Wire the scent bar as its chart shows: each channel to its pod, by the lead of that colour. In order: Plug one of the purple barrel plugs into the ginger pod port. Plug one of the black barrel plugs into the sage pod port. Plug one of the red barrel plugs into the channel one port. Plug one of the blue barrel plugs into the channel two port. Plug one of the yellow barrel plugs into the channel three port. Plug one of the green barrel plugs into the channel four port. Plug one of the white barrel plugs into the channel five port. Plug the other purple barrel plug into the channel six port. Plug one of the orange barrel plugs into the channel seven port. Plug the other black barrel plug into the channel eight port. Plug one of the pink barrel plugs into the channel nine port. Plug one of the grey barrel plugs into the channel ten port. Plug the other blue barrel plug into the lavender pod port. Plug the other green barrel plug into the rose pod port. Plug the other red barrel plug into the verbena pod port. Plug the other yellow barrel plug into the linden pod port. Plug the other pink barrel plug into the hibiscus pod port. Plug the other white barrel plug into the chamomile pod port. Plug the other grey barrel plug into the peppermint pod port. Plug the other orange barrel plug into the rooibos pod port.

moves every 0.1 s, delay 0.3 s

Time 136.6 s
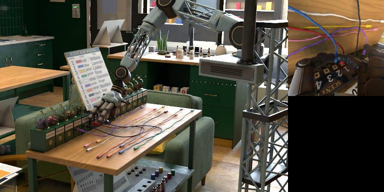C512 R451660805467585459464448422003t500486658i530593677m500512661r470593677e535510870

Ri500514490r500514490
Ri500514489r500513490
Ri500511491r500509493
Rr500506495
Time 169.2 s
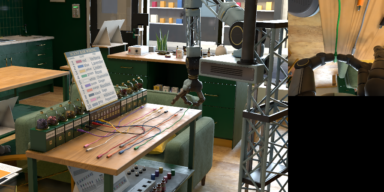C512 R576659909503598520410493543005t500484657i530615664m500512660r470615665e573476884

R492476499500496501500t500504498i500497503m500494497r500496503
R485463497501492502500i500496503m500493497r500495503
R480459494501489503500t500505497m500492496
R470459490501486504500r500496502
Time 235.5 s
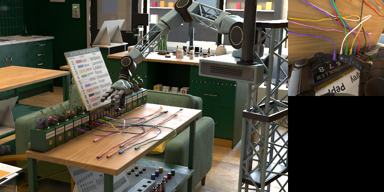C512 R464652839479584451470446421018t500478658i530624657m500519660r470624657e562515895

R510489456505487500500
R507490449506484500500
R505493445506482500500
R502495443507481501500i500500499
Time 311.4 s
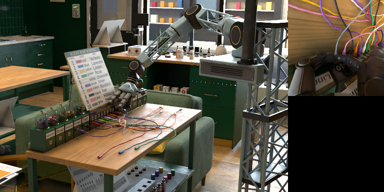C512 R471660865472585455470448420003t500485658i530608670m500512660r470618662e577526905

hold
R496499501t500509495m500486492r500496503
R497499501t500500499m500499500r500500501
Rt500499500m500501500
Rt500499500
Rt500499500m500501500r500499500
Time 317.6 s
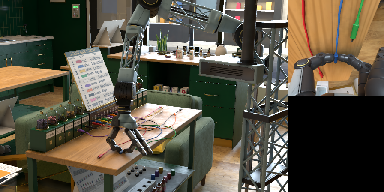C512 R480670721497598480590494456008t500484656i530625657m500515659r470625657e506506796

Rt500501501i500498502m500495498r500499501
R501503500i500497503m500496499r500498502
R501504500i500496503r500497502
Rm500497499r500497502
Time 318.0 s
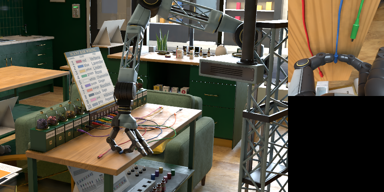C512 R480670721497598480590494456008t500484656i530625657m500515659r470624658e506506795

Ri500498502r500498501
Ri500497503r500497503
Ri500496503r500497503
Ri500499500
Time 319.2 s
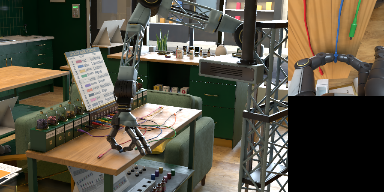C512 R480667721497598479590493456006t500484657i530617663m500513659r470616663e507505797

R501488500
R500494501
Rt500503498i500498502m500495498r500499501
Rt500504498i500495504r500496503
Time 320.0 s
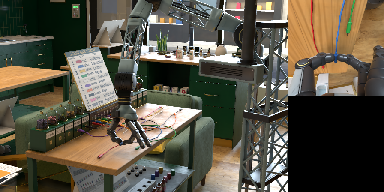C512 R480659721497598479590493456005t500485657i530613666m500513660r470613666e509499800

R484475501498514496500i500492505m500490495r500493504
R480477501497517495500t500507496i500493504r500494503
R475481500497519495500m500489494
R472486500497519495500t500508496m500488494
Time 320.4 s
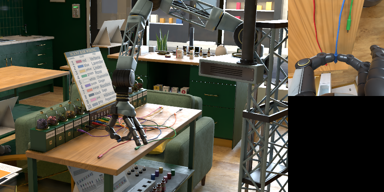C512 R477653721498598479585490448004t500485657i530605671m500513660r470605671e510496804

R472491499496519495500t500508495i500501500m500487493r500501500
R471494499495519495500t500509495i500502499r500502499
R470497498495519496500i500502499m500486492r500503499e496514508
R470498498495519497500t500510494i500502499m500485491r500502499e496513505
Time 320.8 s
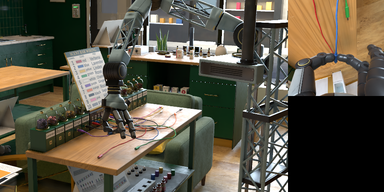C512 R467647721499597476570483430004t500486657i530602673m500513660r470602673e511497808

R470500498495519497500m500484491e496512502
R470500498495520498500t500511494m500483491e497510501
R470501498495520498500e497510499
R471501498494519498500t500512493i500499500m500482490r500499500e497509498
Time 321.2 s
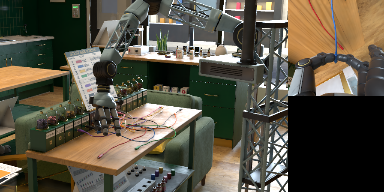C512 R455646720497595470547475416004t500486657i530605672m500513660r470605672e509502811

R471501498494519499500t500512492i500498501m500481488r500498501e497508497
R470501498494519500500e497507496
R471503498494519500500t500513491i500498501m500480487r500498501
R471505499494519500500
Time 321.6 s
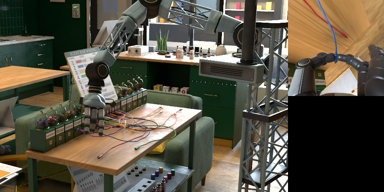C512 R443646719492593464522467408003t500486658i530604672m500513661r470604672e508507810

R472507499494519500500i500497501m500478486r500497501
R472508499494519501500
R473510499494519502500t500514490i500497501m500477485r500498501
R473513500494519502500t500515490i500498501r500498501
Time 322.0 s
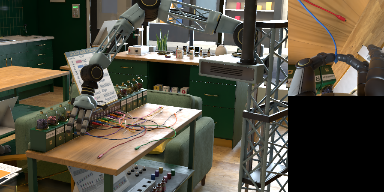C512 R429648718482590460494459409003t500486658i530601673m500513661r470601673e506511807

R474517499494518502500i500497502m500476484r500497502
R474520500495516502500
R477519501497510502500t500516489i500497502m500475483r500497502
R482515502499505502500
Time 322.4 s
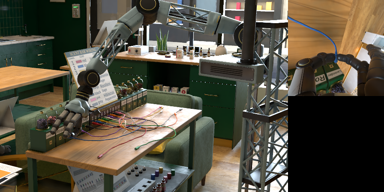C512 R418654718470586459471451418003t500486658i530598674m500513661r470598674e504515801

R491509501
hold
Rt500513491i500497501m500479487r500497501
Rt500510493i500496502m500485491r500496502
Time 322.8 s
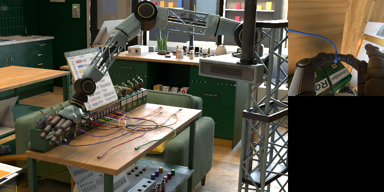C512 R411659718465585460464448422003t500486658i530596676m500513661r470596676e503521798

Rt500508495i500496501m500488494
Ri500499500r500499500
Ri500509496r500508496
Ri500516492r500516492
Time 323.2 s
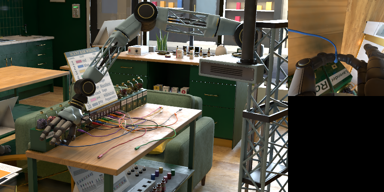C512 R411660718465585460464448422003t500486658i530593677m500513661r470593677e503522797

Ri500515492r500515492
Ri500515491r500515491
Ri500514490r500514490
Ri500514489r500514489
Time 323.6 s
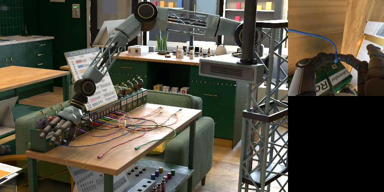C512 R411660718464585460464448422003t500486658i530605671m500513661r470605671e503522797

Ri500512490r500513490
Ri500507494
hold
hold
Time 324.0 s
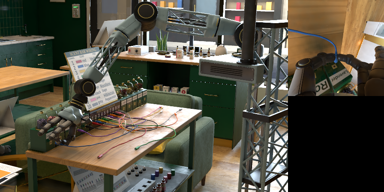C512 R411660718464585460464448422003t500486658i530620661m500513661r470620661e503522797

R497500502499500497500
R494500504498500494500
R492501506497499494500
R493500505498499496500
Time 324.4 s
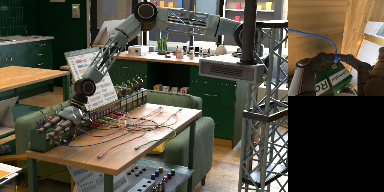C512 R410660718465585460464448422003t500486658i530625656m500513661r470626656e503523798

R495500504
R497499502499500499500
R497500502
R497500502
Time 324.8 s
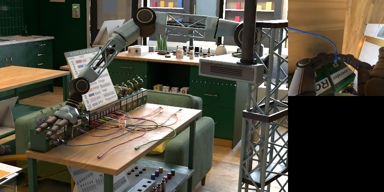C512 R408660720471586458461449423003t500486658i530625656m500513661r470626656e502529803

R498500501
R498499501
R498499502
hold
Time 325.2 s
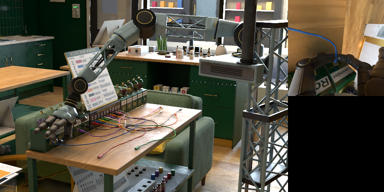C512 R406660721472586457461449424003t500486658i530625656m500513661r470626656e502532804

hold
Rt500501499i500500501m500497498r500498501
Rt500505497i500497503m500491495r500494505
Rt500509495i500493506m500485491r500493506
Rt500513492i500493506m500478486r500493506
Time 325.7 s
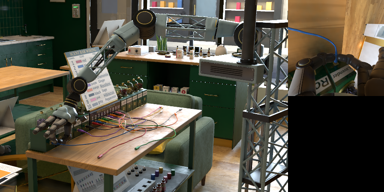C512 R406660721472586457461449424003t500486658i530625656m500513661r470626656e502532804

Rt500515491i500492506m500476484r500492506
R499500501t500516490i500492506m500474482r500492506
Ri500492506r500492505
R498500501i500492505r500492505
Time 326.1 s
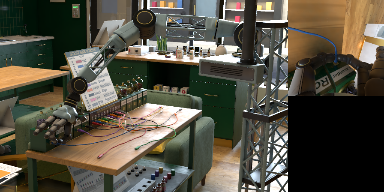C512 R406660721472586457461449424004t500486658i530620661m500513661r470619661e502532804

R497499502i500492505r500492505
R496499502i500492505r500492505
R495499503i500492505r500492505
R493499504i500492504r500491504
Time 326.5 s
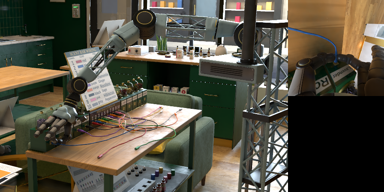C512 R406660721472586457461449423003t500486658i530608669m500513661r470608669e502532804

R492499504
R491499505i500496502r500495502
R490499506t500516489i500497501
R490498506
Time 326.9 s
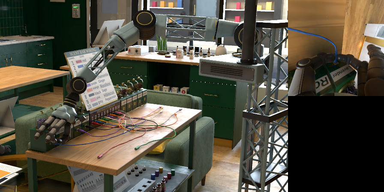C512 R405661721472586457461449423003t500486658i530599675m500512661r470597675e502533804

R492498505
hold
R495499504
R498499502
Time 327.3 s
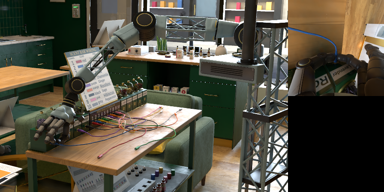C512 R404661722472586457461449423003t500486658i530595676m500512661r470594676e502534804

R500499501
R501498501500500500500
R499499502
R497499503
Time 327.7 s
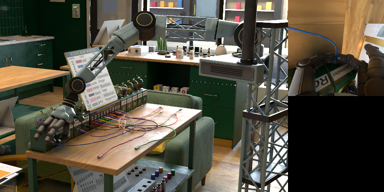C512 R404661722472586457461449424003t500486658i530595676m500512661r470594676e502534804

R495499504
R494499504
R495499504
R496499503
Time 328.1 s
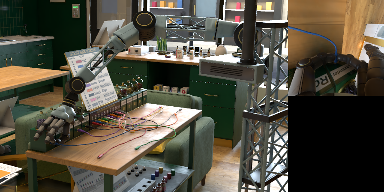C512 R404661722472586457461449423003t500486658i530595676m500513661r470594676e502534804

hold
hold
R498499502t500508495m500486492
R499499502t500500499m500499500
R499499501t500499500m500501500
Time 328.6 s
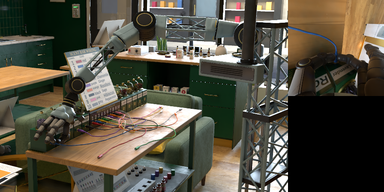C512 R404661722472586457461449423003t500486658i530595676m500513661r470594676e502534804

Rt500499500
Rt500499500m500501500
R500499501t500498500i500502499m500501500r500502499
R502495502t500494500i500504498m500505500r500504498
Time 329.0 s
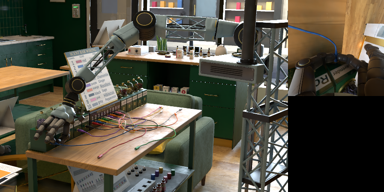C512 R404660722472586457461449423005t500485658i530595676m500514661r470594676e502534804

R505491504t500493500i500515492m500507499r500514493
R509487505t500495500i500520488m500504499r500517491
R512485505t500498500i500519488r500524484
R514484503i500515489r500516488
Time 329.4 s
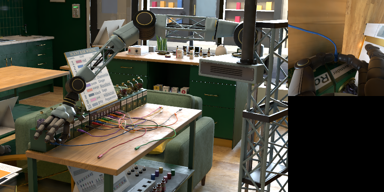C512 R404659723471586457461449423014t500481658i530600673m500518661r470600674e502531805

R514486502i500509493r500511491
R510491502i500506495
hold
hold
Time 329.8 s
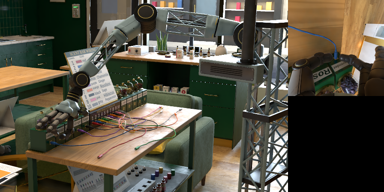C512 R410653724471586457461448424018t500479658i530621660m500519660r470622659e504523808

hold
hold
R510495499501496500500
R521491498502493500500
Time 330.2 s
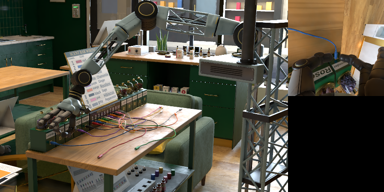C512 R411652724472586457461449423018t500479658i530624657m500519660r470624657e504521809

R530488499504488499500
R534489500505484499500
R535492502506481499500
R535494503506480500500
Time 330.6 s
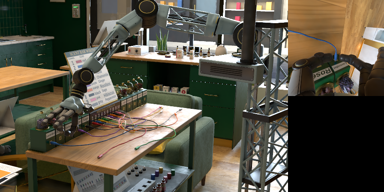C512 R416650724474586457466450420018t500479658i530624657m500519660r470624657e505519810

R535495504506480500500
R535496504506480500500
R535497505506481500500
R535498505506480501500
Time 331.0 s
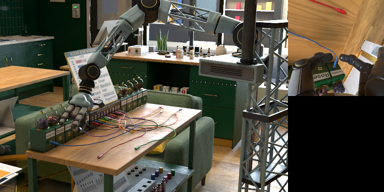C512 R432647725486590459491458410018t500479658i530624657m500519660r470624657e507511815

R536498506506480501500
R535499506506481502500
R534499506506481503500e505487504
R535500506506481503500e505488503
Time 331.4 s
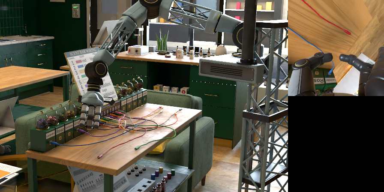C512 R446646727495593464517465408018t500479658i530624657m500519660r470624657e509506818

R535499507505481503500e505487502
R535500507505481503500
R536501506505481503500
R535501506504481504500
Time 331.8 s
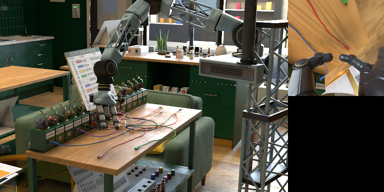C512 R460646730498595470543474413018t500479658i530624657m500519660r470624657e511500819

R535502506504481504500
R535503507504481504500
R536504505503481505500r500501500
R535506506503481505500
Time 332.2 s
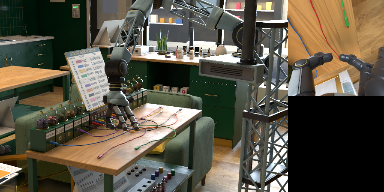C512 R472646732500597475563481425018t500479658i530624657m500519660r470624657e513495818

R536508506502482505500
R534510506502485504500
R529511505501490503500
R521510503501494501500
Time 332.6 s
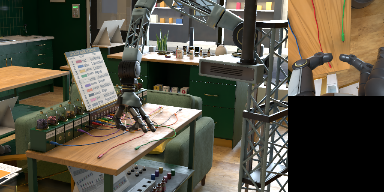C512 R488649735498598479584490446018t500479658i530624657m500519660r470625657e516486812

R513507502
hold
R501500500500500500500
hold
